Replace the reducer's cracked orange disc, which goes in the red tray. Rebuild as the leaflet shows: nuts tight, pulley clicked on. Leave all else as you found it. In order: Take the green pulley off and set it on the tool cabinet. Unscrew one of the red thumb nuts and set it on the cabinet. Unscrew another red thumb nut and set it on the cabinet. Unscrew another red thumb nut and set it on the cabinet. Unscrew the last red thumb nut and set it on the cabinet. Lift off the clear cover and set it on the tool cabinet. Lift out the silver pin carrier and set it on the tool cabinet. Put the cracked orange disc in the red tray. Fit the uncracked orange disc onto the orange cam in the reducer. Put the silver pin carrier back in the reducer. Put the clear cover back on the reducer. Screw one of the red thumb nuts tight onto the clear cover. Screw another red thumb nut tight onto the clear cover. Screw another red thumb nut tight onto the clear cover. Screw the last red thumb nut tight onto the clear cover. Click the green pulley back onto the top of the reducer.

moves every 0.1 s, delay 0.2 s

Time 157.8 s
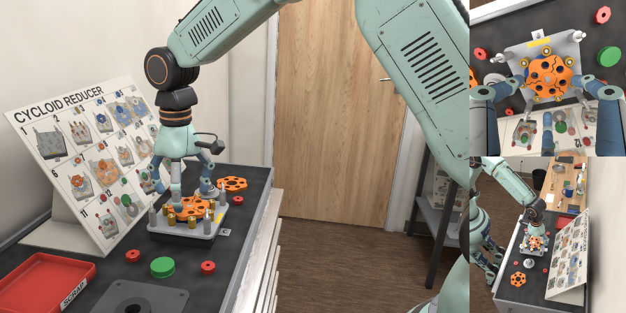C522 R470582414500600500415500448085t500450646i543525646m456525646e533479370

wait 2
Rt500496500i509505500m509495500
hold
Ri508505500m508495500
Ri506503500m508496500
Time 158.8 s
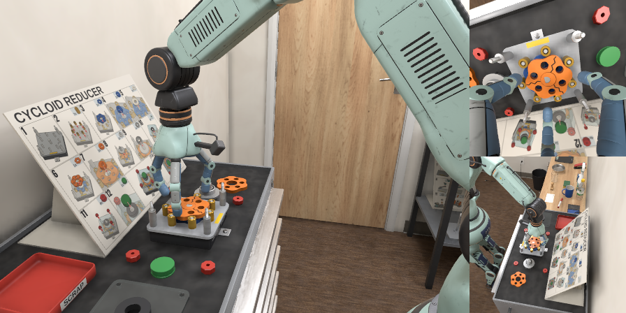C522 R470582414500600500415500448086t500446646i554531647m468519647e533479370

hold
R501506500
R502511501
R501512501
R500510500
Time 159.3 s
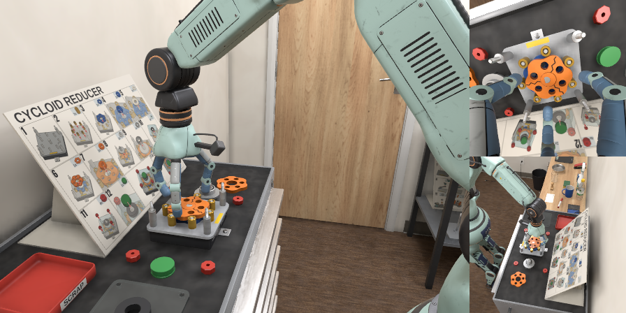C522 R470585414500600500415500448086t500446646i554531646m469518647e533480371

hold
R500502500
hold
hold
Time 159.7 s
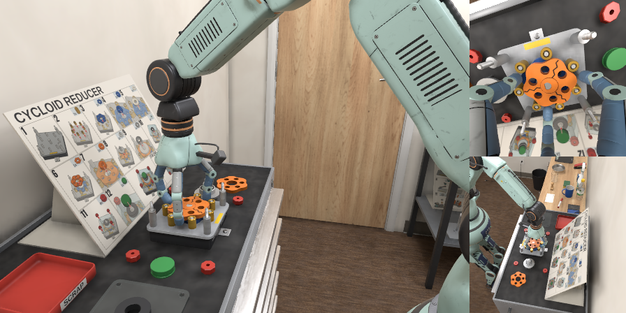C522 R470588415500600500415500448086t500446646i554531646m469518647e532480371

Rt500509500i493496500m506496500
hold
Rm506496500
Rt500505500i495497500m505497500
Rt500507499i493496500m507496499
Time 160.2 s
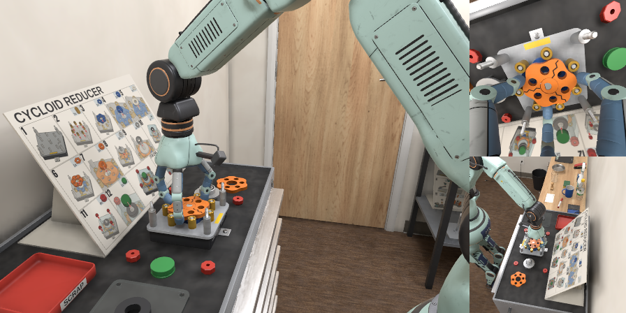C522 R470588415500600500415500448075t500452647i550529646m473515647e532481371

Rt500509499i490494500m507496499
Rt500511499i490494500m508495498
Rt500512499m509494497
Rt500514499i490493500
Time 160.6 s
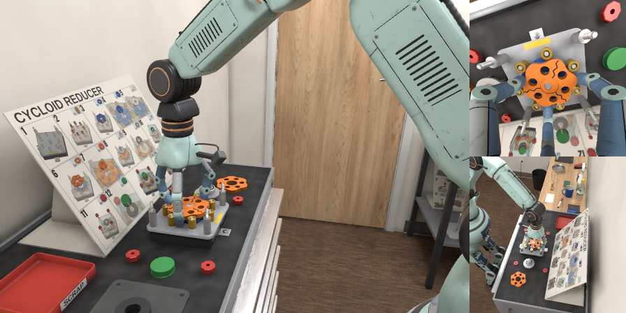C522 R470587415500600500415500448073t500453647i549529646m474515648e532480371

Rt500514498m509493497
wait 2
R500500499
R500499499
R500498500
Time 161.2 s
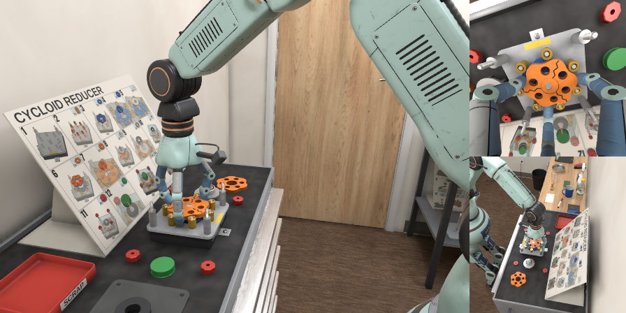C522 R470587415500600500415500448073t500455647i550529646m475516648e532480371

R500496500
R500494500
R500491499
R499483498500500499500
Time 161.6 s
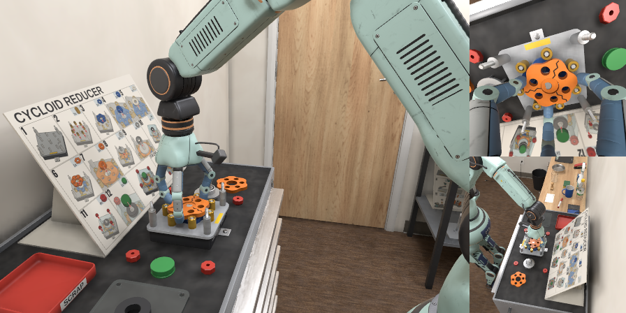C522 R470586414499600500415500448073t500455647i550529646m474516648e533480371

R498475496
R496473488500502500500
R493478478500504500500
R488485464500506500500
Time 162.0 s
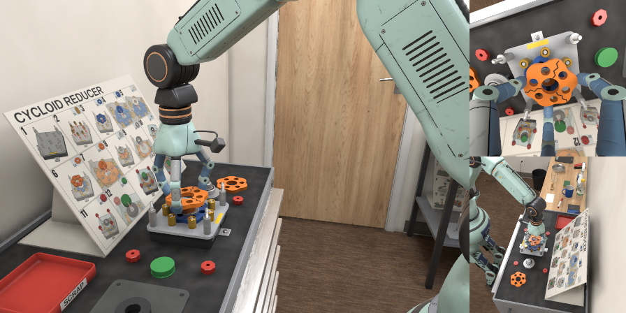C522 R470578413500600500415500448073t500455647i550530646m474516648e535477368

R483494455500507500500
R479500453500507500500
R475504453500507500500
R470507457499507500500
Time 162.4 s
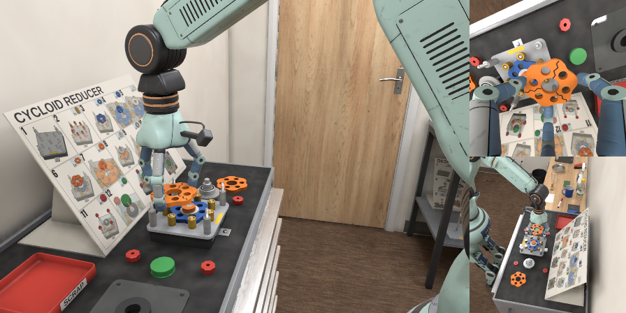C522 R463573394500600501410500457073t500455647i550530646m474516648e535475361

R465509462499507500500
R459510467499508500500
R455510473500508500500
R452511483500507501500
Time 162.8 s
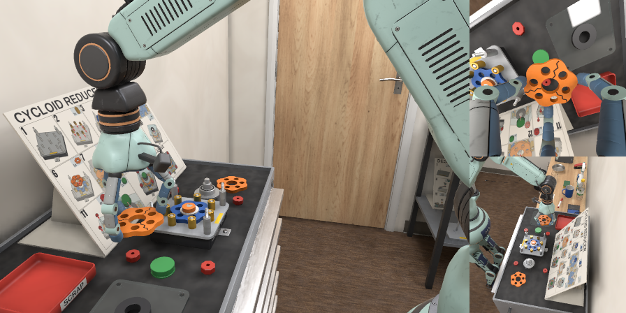C522 R448577377501600500405501468073t500455647i550530646m474516648e525481356

R449512491500507501500
R451513498500507501500
R454515501500507501500
R470517502500504501500
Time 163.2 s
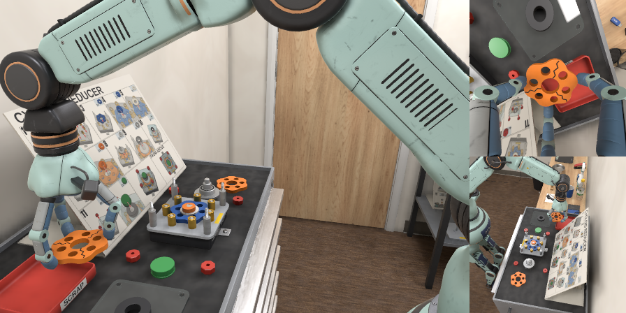C522 R429581372501600501403501477073t500455647i550530646m474516648e508497356

R485518501500502501500
R496511501
hold
R500500501
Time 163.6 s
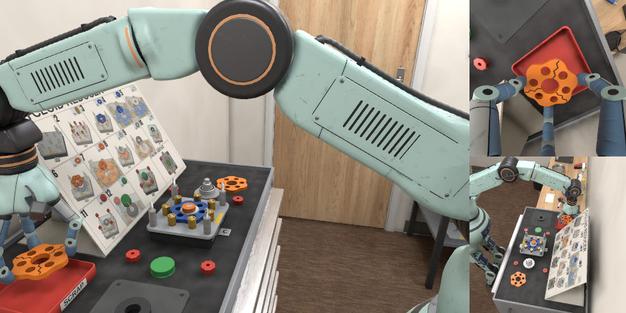C522 R418588372501600501401501483073t500455647i550530646m474516648e501508357

hold
hold
hold
R502507499499500500500
R504514498
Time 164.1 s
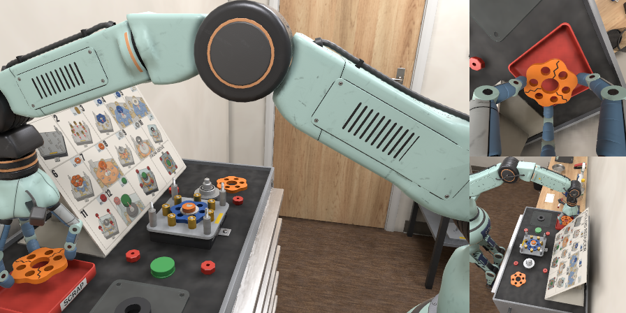C522 R418588373500600501401500483073t500455647i550530646m474516648e501507357

R502516499
R501514499
R500512499
R500508500
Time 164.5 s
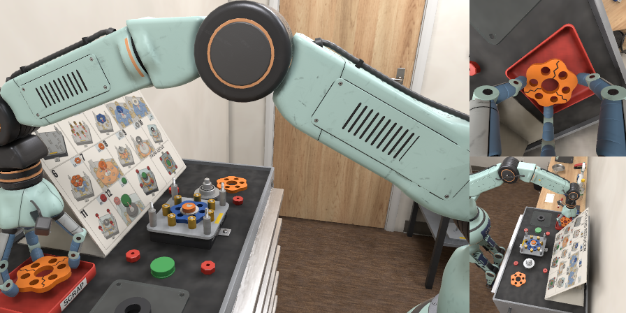C522 R419594372500600500401500483073t500455647i550530646m474516648e501508357

R500504500
hold
Rt500500499i497497500
Ri494494500
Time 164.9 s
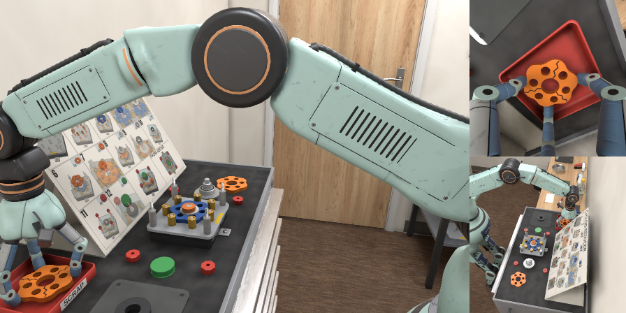C522 R419597372500600500401500483073t500455647i550530646m474516648e500509357

Rt500494499i498497500m496500498
Rt500493500i498500501
Rt500493501i501503501m495501499
Rt500497501i502504500m496502500
